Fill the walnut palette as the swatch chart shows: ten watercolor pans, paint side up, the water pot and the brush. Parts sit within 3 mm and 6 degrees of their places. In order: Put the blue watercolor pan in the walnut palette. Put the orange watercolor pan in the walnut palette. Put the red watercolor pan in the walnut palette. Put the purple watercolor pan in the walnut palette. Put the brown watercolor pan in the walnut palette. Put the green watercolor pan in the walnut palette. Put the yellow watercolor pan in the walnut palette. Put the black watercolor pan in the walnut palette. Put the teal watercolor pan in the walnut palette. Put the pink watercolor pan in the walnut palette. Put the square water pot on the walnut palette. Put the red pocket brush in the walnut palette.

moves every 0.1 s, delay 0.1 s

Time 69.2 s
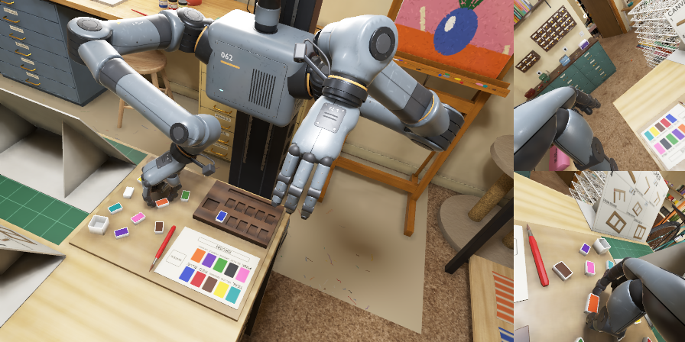C544 R465676398500600500405500468015t517525624i525568625m506544575r487540567e418605452 L533597350501600500543500590096t517513622i529394623m506393625r482393621e612601401

Rt501505499i500493498m500500498r500501498
R501500500t501506499m500500497r500500497
R502495500t501508499m500500497r500500497
R506489500499498500500i500494499m500500497r500500497
R517487501499493500500m500500497r500500497
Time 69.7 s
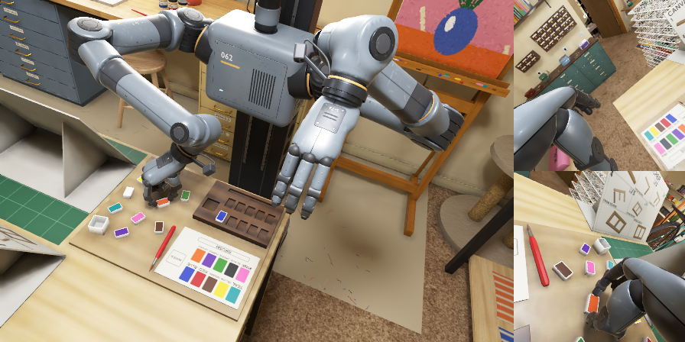C544 R465676398500600500405500468013t517525624i525566625m506544572r487540564e418604452 L533597350501600500543500590096t517513622i529394623m506393625r482393621e612601401

R529489501500487500500m500500497r500500497
R541490500500482500500
R548491500500479500500i500493498m500500497r500501498
R551492501500477500500
R552495501500477500500
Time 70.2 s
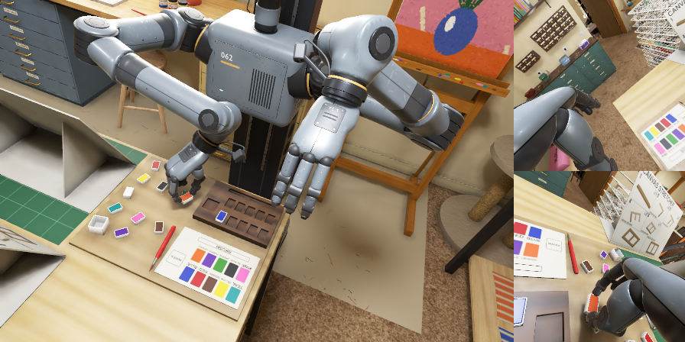C544 R482670398500600500417500445013t517526624i525567625m506544568r487540560e425601447 L533597350501600500543500590096t517513622i529394623m506393625r482393621e612601401

R547498501500479500500m500501498r500501498
R539500501500482500500
R528503500500487499500
R518505500500492499500
R509504500500496499500
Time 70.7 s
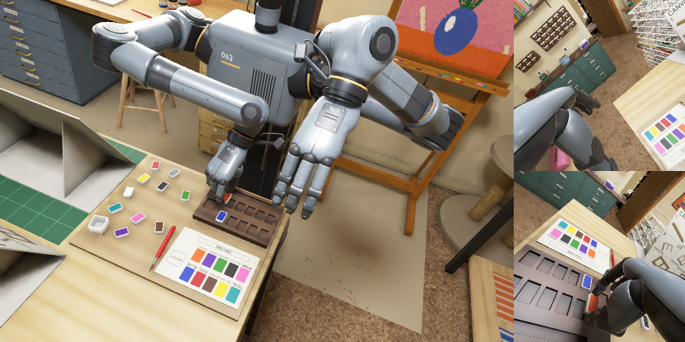C544 R505669399499600500442500419014t516525624i525566625m506545565r487542558e437600439 L533597350501600500543500590096t517513622i529394623m506393625r482393621e612601401

hold
hold
hold
R499502500501502499500
R499504500502503498500
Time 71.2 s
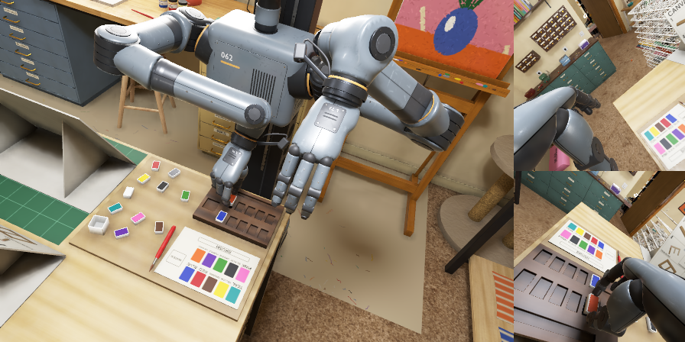C544 R508670399500600500444501417014t516525624i525566625m506545565r487542558e438601439 L533597350501600500543500590096t517513622i529394623m506393625r482393621e612601401

R499504500
R499503500
R499503500
R500503500
R500502500
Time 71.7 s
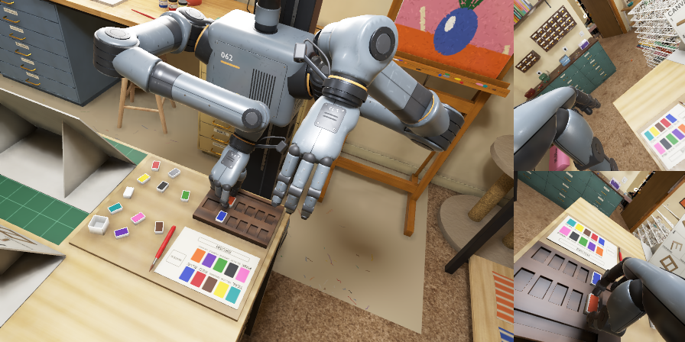C544 R507672399502600502442503418014t516525624i525566625m506545565r487542558e437602439 L533597350501600500543500590096t517513622i529394623m506393625r482393621e612601401

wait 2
Rt501503499i500497499
Rt500501500i500500501
Rt500499500i500501500
Rt500499500i500502500
Rt500498500i500503500
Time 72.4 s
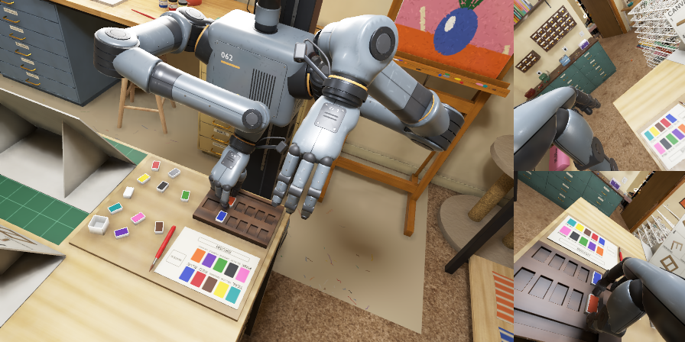C544 R507672399502600502442503418015t516524624i525567625m506545565r487542558e437602439 L533597350501600500543500590096t517513622i529394623m506393625r482393621e612601401

Rt500497500i500503500
Rt501496500i501506500m500499504r500499503
Ri501507500m500500506r500499505
Rt500499500m500500506r500499505
Ri500504500m500500505r500499505
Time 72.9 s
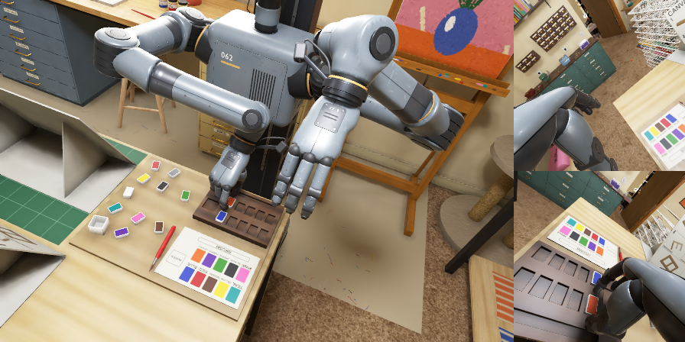C544 R507673399502600502442503418022t517520624i526572625m506544568r487541560e437602439 L533597350501600500543500590096t517513622i529394623m506393625r482393621e612601401

R498497501m500499504r500499504
R495491503r500500503
R486487509500497500500i500499500m500500502
R473489517500493500500i500497500
R462494523500491500500e458495533
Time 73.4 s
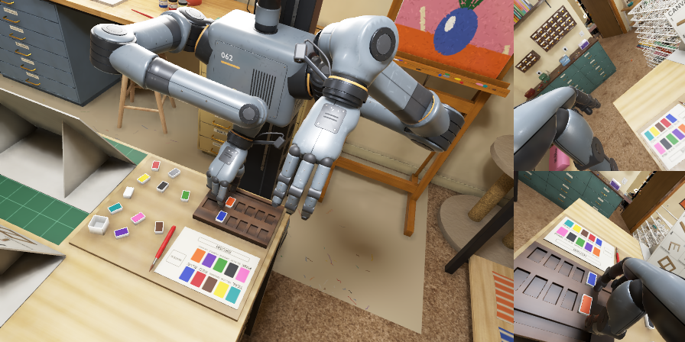C544 R505669401502600502444503417023t516520624i526576625m506544574r487540566e434600441 L533598350501600500543500590096t517513622i529394623m506393625r482393621e612601401

R455497527499490500500
R453499529499489501500
R453500529500489501500
R453501529500490501500
R452502529499490501500
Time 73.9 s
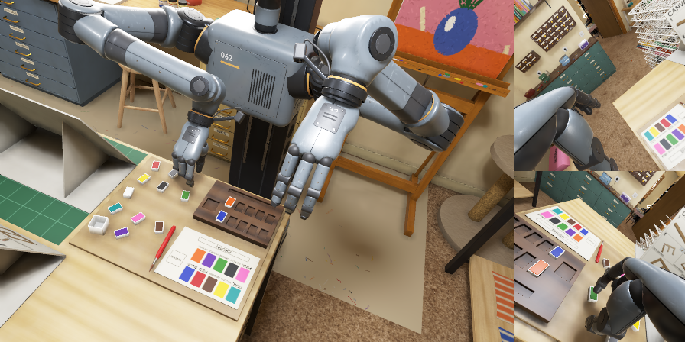C544 R481668414501600501461501408022t516520624i526573625m506544575r487540566e409597466 L533597350500600500543500590096t517513622i529394623m506393625r482393621e612601401

R461503523500491500500
R478502513500495500500
R490501505
R496502502501498501500e503485507
R496503503501497501500e511465502
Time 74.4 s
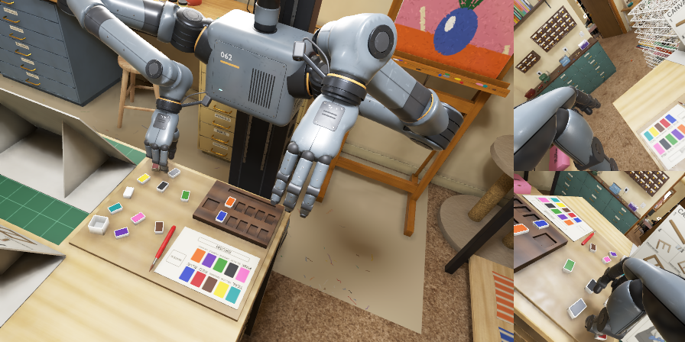C544 R464669424500600500473500404022t516520624i526573625m506544575r487540566e399595494 L533597350501600499543500590096t517513622i529394623m506393625r482393621e612601401

R492501504e517454504
R491500505e518456505
R492500505500500500500e518465503
R492500504500499500500e517469503
R492501504e517472502
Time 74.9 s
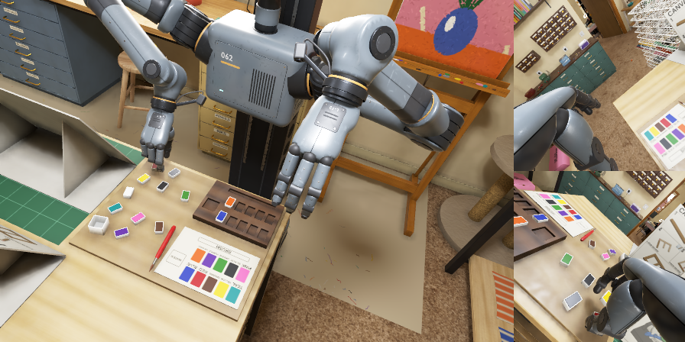C544 R461670426500600500476500403022t516520624i526573625m506544575r487540566e407575497 L533597350501600500543500590096t517513622i529394623m506393625r482393621e612601401

R493501504500499501500e517475501
R492501504500499501500e518477501
R489504506500498500500e517479502
R486506506500497500500e501497511
R490505505e492509512
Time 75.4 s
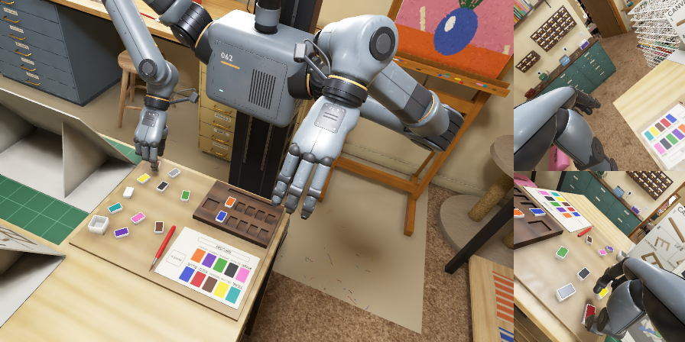C544 R457671428501600500478500402022t516520624i526573625m506544575r487540566e416562498 L533597350501600500543500590096t517513622i529394623m506393625r482393621e612601401

Re495507506
hold
hold
hold
R499500500
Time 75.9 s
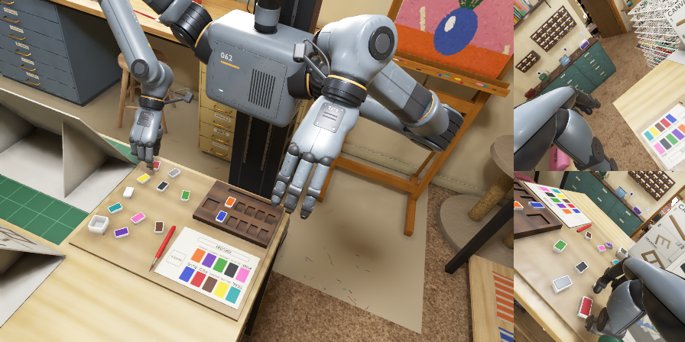C544 R454672429500600500480500402022t516520624i526573625m506544575r487540566e414564502 L533597350501600500543500590096t517513622i529394623m506393625r482393621e612601401

hold
hold
hold
hold
L500499500
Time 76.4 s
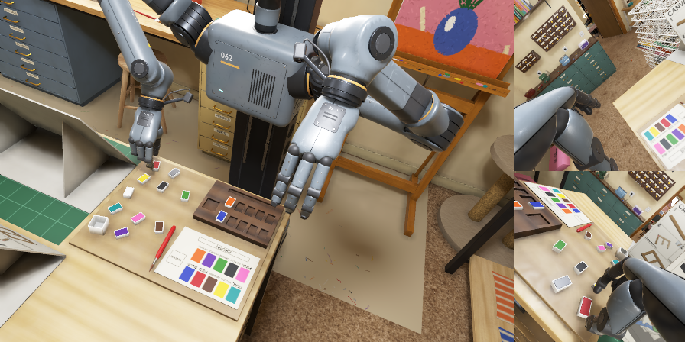C544 R454672429500600500480500402022t516520624i526573625m506544575r487540566e414564502 L533597350501600500543500590096t517513622i529394623m506393625r482393621e612601401

R500501500e501496494 L500497500e500497500
Re502492489 L500494500e501493500
Re501490486 L500491500e501490500
Re499491485 L500488500e500488500
Re496492484 L500485501e500485500
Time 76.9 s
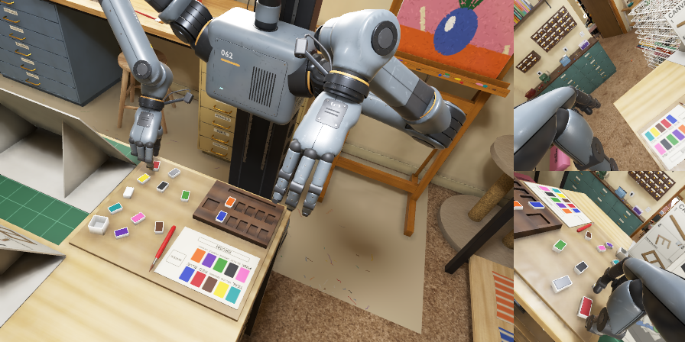C544 R454672429500600500480500402022t516520624i526573625m506544575r487540566e414562498 L533595350501600500543500590096t517513622i529394623m506393625r482393621e612599401

Re494493483 L500483501e500483500
Re493494482 L500481500e500481500
Re493495481 L500480500e500479500
R501501500e493495482 L500480500e500479500
Re494496483 L500480500e500480500
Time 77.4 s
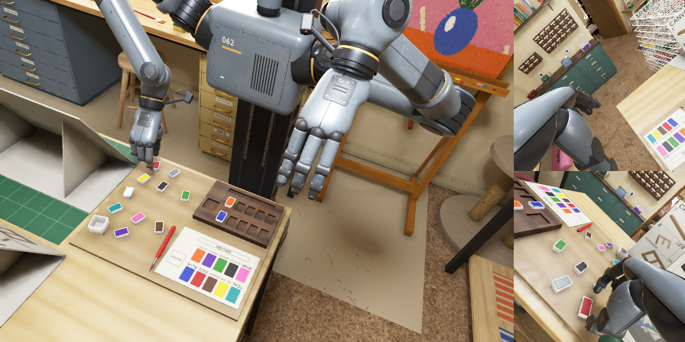C544 R454672429500600500480500402022t516520624i526573625m506544575r487540566e412557489 L533585350501600500543500590096t517513622i529394623m506393625r482393621e612589401

Re494496485 L500479500e500480500
Re495496486 L500480500e500480500
Re495496487 L500482500e501482500
R500499500500500500500e496497489 L500485500e501484500
Re497497492 L500487500e501487500
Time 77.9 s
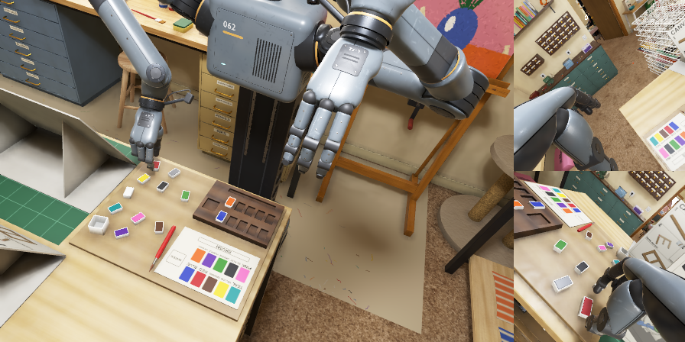C544 R454672429500600500480500402022t516520624i526573625m506544575r487540566e409555480 L533575350501600500543500590096t517513622i529394623m506393625r482393621e612579401

Re498498494 L500490500e500490500
L500493501e500494500
Le500497500
L500499500
hold
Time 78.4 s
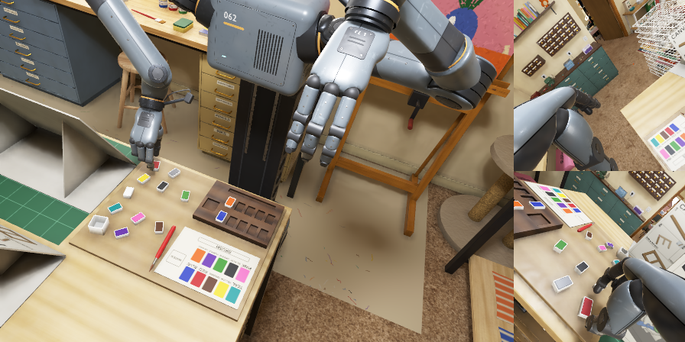C544 R454672429500600500480500402022t516520624i526573625m506544575r487540566e409555477 L533570350501600500543500590096t517513622i529394623m506393625r482393621e612574401

hold
R501501501e497503502
R502502501e495507503
R502503501e495508503
R502504501e495509502
R502507501e495511500
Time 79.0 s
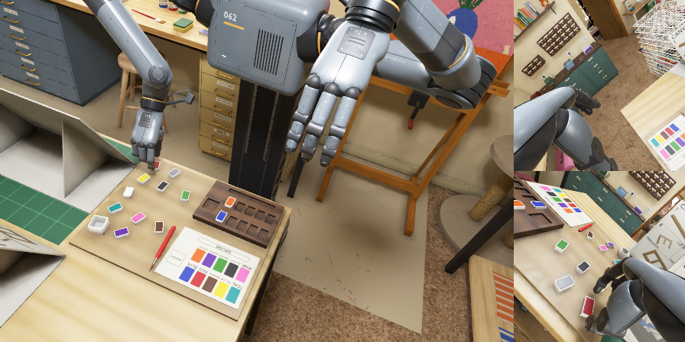C544 R454673429500600500480500402022t516520624i526573625m506544575r487540566e407557478 L533570350501600500543500590096t517513622i529394623m506393625r482393621e612574401

R501509500e495513500
R500507500
R500502500500500499500
hold
hold
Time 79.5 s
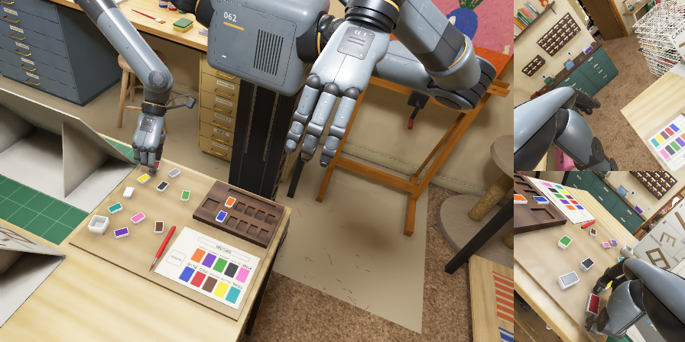C544 R455676429500600500480500402022t516520624i526573625m506544575r487540566e405562478 L533570350501600500543500590096t517513622i529394623m506393625r482393621e612574401

Rt501503500i500498500
Rt500506500i499496500
Ri499496500
Rt500505500i500496500
Rt500505500i499495500
